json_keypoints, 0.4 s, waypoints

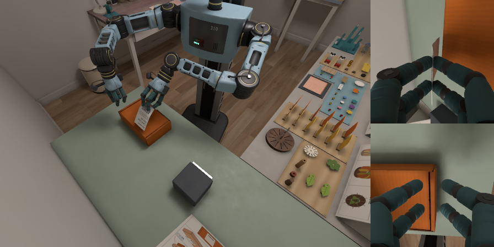R 548 -263 134, 10 8 -99, -30 -95 -10, 22, tips 19 -19 131, 19 19 131, -19 18 131, -19 -19 131. L 541 -89 174, 73 -22 -65, -62 19 -76, 0, tips 18 6 131, 19 -6 130, -19 -6 130, -19 6 130. Base. Camera 921 295 752, -52 -27 -81, -46 89 0
{"right": {"points": [536.0, -272.0, 252.6, 554.1, -242.7, 135.7, 541.5, -282.5, 131.3], "thumb": [18.6, -19.2, 131.3], "index": [18.6, 19.0, 131.1], "middle": [-18.6, 18.4, 131.1], "ring": [-18.6, -18.6, 130.9]}, "left": {"points": [453.4, -62.4, 251.6, 535.0, -87.0, 166.5, 547.3, -90.9, 181.7], "thumb": [18.3, 6.2, 130.5], "index": [18.6, -5.8, 130.4], "middle": [-18.6, -6.4, 130.5], "ring": [-18.6, 5.6, 129.9]}, "base": [0.0, 0.0, 0.000]}

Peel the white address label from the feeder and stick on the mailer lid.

{"right": {"points": [536.3, -271.4, 252.7, 553.8, -242.2, 135.8, 541.2, -281.6, 131.4], "thumb": [18.6, -18.9, 131.4], "index": [18.6, 19.4, 130.9], "middle": [-18.6, 18.8, 131.2], "ring": [-18.6, -19.0, 131.0]}, "left": {"points": [436.8, -103.7, 249.4, 518.1, -130.0, 164.6, 530.4, -133.9, 179.9], "thumb": [18.3, 1.1, 128.6], "index": [18.6, 6.1, 124.4], "middle": [-18.6, 6.3, 124.0], "ring": [-18.6, -4.2, 125.4]}, "base": [-0.5, -0.1, 0.001]}
